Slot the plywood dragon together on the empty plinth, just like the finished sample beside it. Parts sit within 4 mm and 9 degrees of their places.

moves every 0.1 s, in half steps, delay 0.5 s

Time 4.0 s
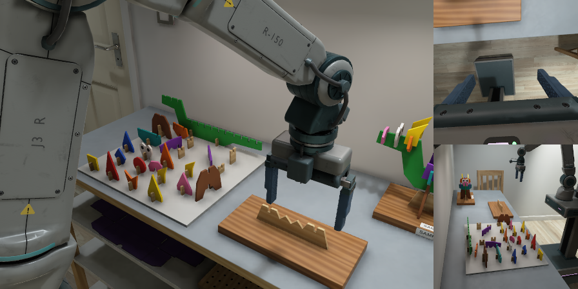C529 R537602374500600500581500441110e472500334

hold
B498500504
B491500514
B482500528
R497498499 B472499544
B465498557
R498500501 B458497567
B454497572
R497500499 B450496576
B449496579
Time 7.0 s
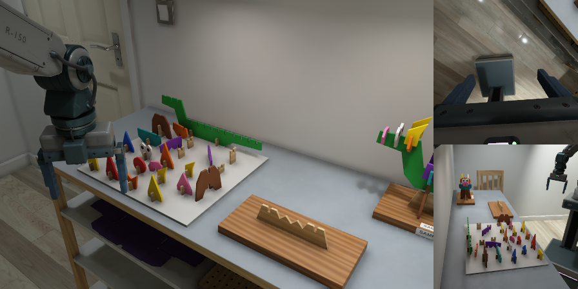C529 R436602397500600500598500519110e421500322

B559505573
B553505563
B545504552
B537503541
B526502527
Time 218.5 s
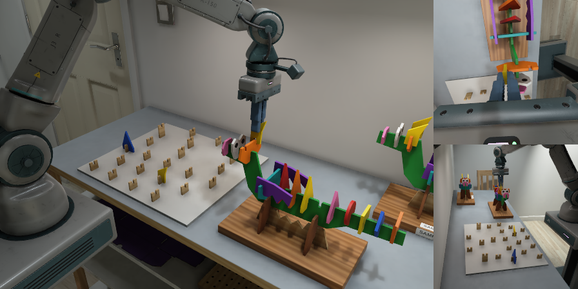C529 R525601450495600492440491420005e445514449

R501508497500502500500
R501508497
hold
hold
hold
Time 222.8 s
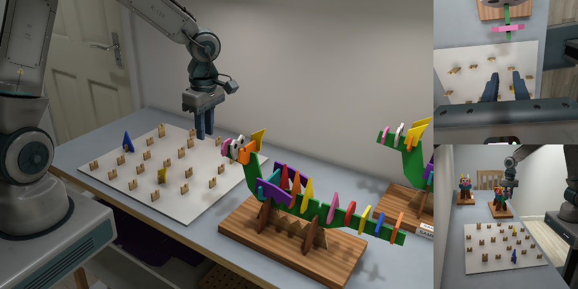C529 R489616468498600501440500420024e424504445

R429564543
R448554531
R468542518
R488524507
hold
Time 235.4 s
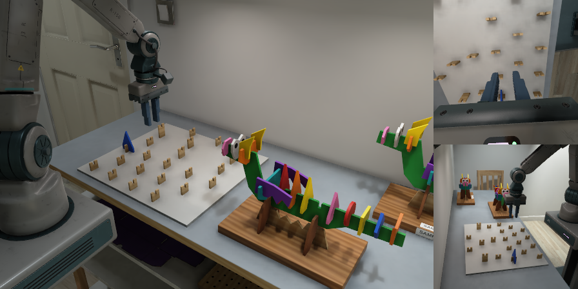C529 R449623508500600499440499420024e407506456

R435542567502498499500
R453538548
R472530527
R489516511
hold
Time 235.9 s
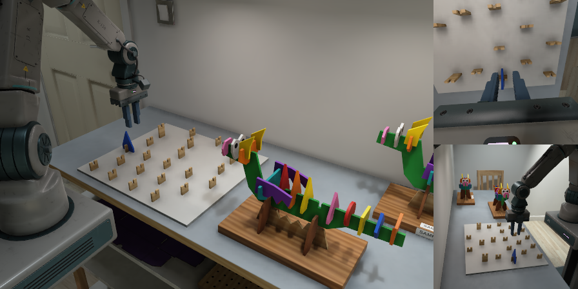C529 R430634528500600499440499420024e399515471

hold
hold
hold
R503510503
R507522506500502500500
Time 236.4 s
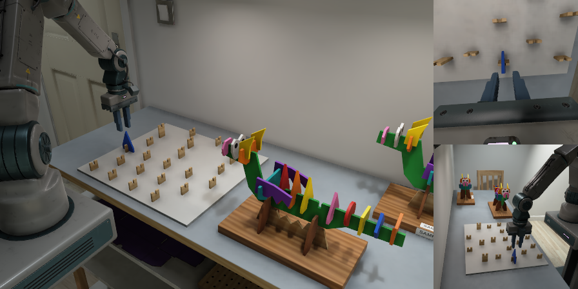C529 R423640535500600500441500420024e396520477

R504538505
R501544502
R499540498
R500530500
R500516500
hold
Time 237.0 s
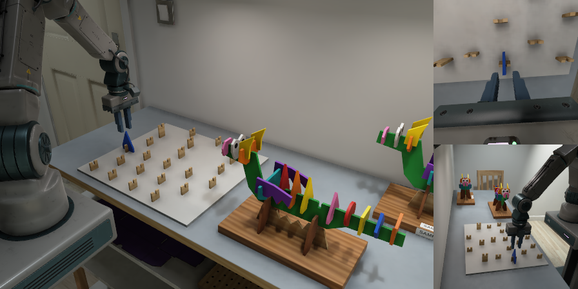C529 R424643535500600500440500420024e397523479

hold
R500498500501500502476
hold
R502500499500500500500
hold
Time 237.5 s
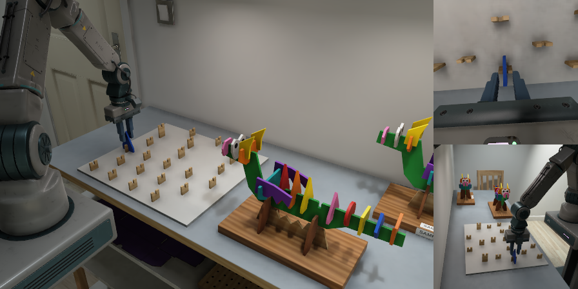C529 R424651535500600500440500420024e398526483

hold
hold
R500484500
R500466500
R500450500
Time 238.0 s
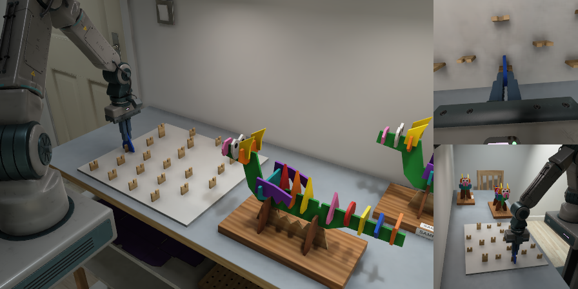C529 R424650535500600500440500420005e398526483

R501448497
R502448499
R503448497
R512452488
R527456476500498500500
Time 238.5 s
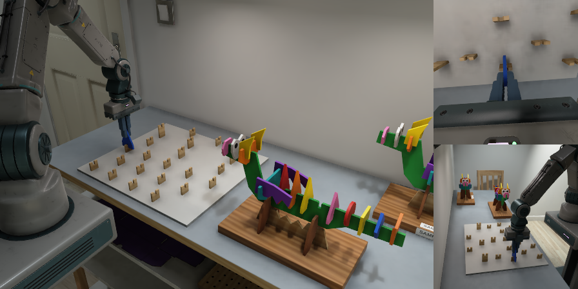C529 R424645535500600500440500420005e397523480

R550460455500486500500
R569458438500474500500
R580456427500468500500
R582456426500468500500
R580456427500470500500
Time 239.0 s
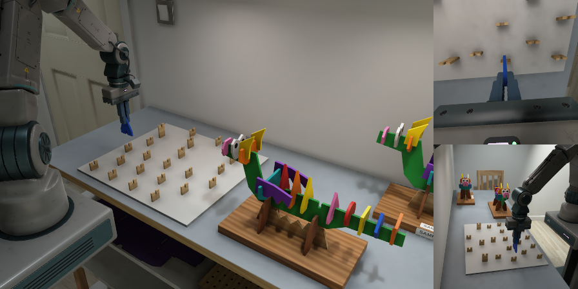C529 R426632533500600500440500420005e398516472

R580456427497472499500
R580456427497472499500
R581456429500472500500
R580454427500474500500
R580454427500474500500
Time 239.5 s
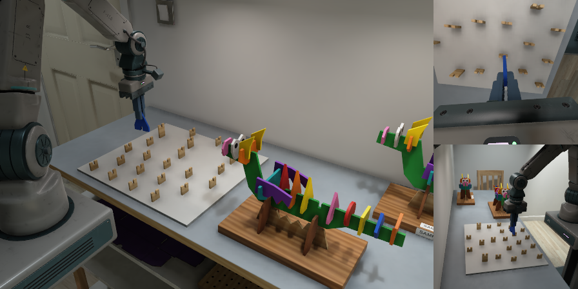C529 R445621516500600501463501407005e408507458

R580454427497474499500
R580456427497474499500
R580456427500474500500
R582454426500474500500
R582456426500474500500
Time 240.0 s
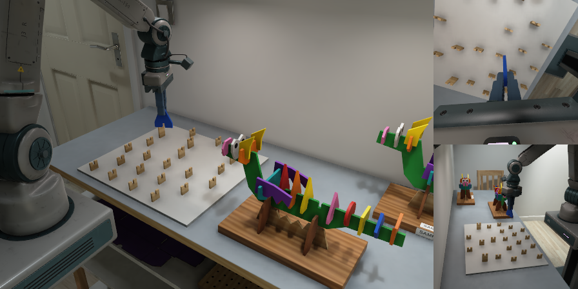C529 R466610498500600501486501401005e414502445

R581456429499474498500
R580458427499474498500
R582458426498474501500
R582462426498472501500
R582464426500472500500
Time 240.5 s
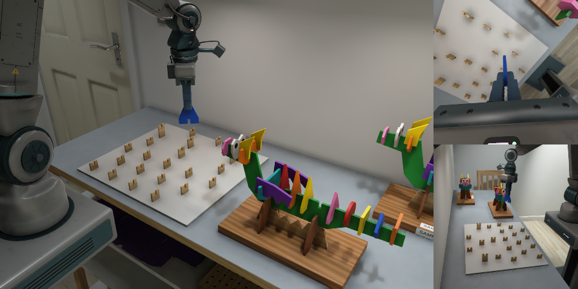C529 R486598479499600500509500400005e419501437

R581464424500472500500
R583466423500474500500
R585472425499472498500
R585476425499472498500
R584482423500470500500
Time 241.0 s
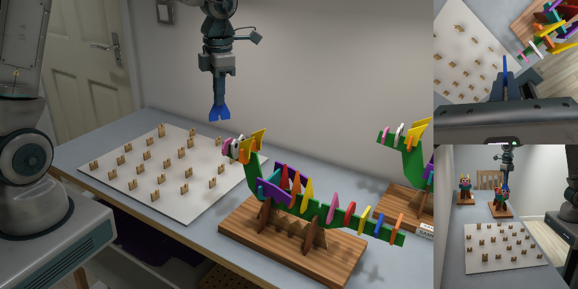C529 R507588460499600500532500405005e427502436

R584492423500470500500e575536496
R586504422500468500500
R585516425499468498500
R580536427499468498500
R572556434499472498500
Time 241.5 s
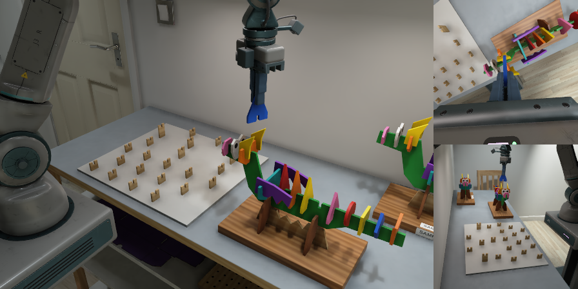C529 R529581441499600500555501416005e442508435

R560578446500478500500
R548594460500484500500
R531604471
R520602485
R508584494
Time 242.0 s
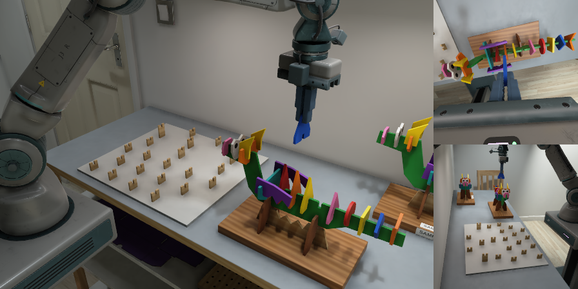C529 R550587422499600500575500434005e463520430

R503560497
R499530498
hold
hold
hold
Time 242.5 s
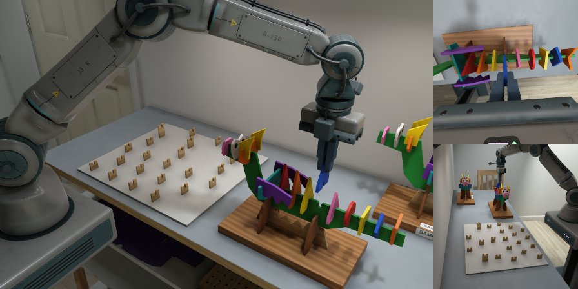C529 R558612415499600500580501440005e474530427

hold
R500504500
R498512501
R498520501
R500524500
R500528500
R500528500502500499500
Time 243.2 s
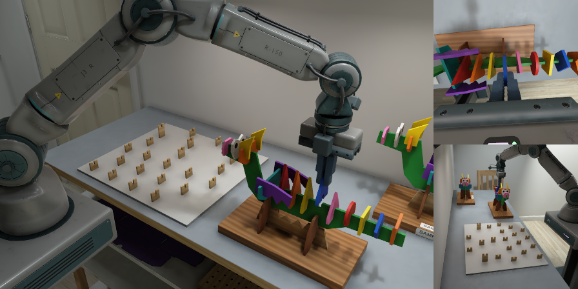C529 R557616415499600500580500440005e474531428

R500528500
R500524500
R501522502
R501516502
R500510500500498500500
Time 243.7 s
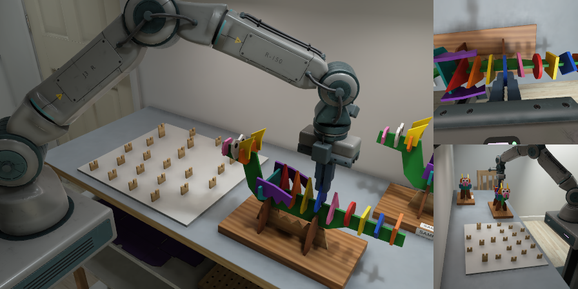C529 R557621415500600500580500440005e475533428

hold
hold
R500504500
R500502500500500500510
R500500500
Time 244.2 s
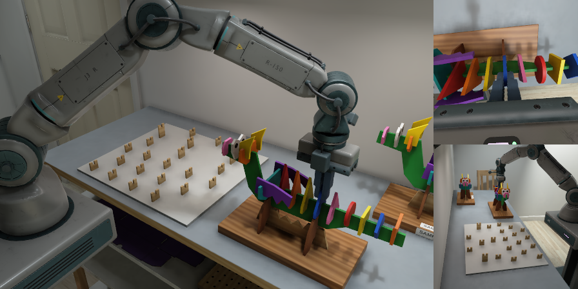C529 R557624415500600500580500440005e476534428

hold
hold
R500498500
R500486500
R500472500
R500460500
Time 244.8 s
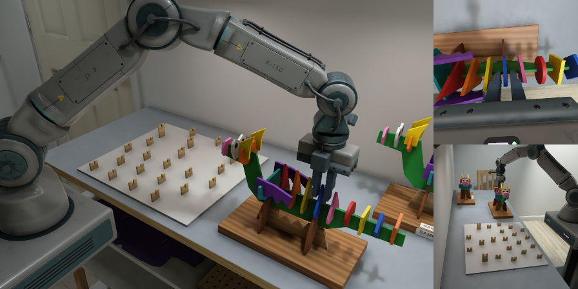C529 R557624415500600500580501440015e476534428

R500456500
R500450500
R497444497500500500540
R491434489500500500540e482480499
R485426476500500500533
R473434462
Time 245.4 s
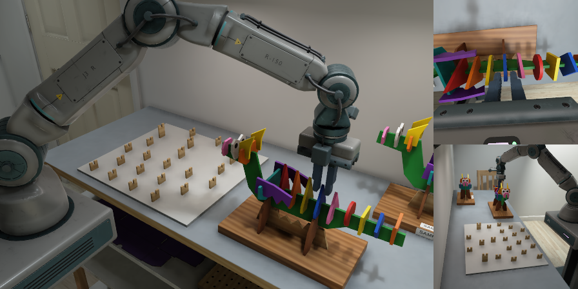C529 R557619415500600500580500440015e474531427

R465448448
R465470450
R475486463
R488496481
hold
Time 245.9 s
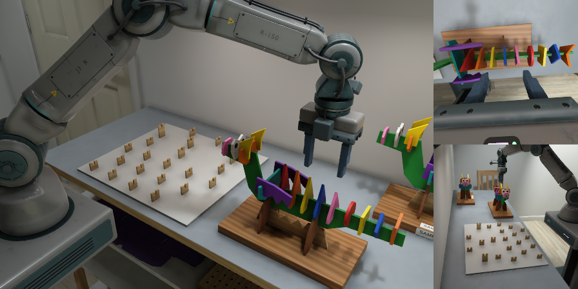C529 R555602412500600500580500440060e469525425

hold
hold
hold
hold
hold
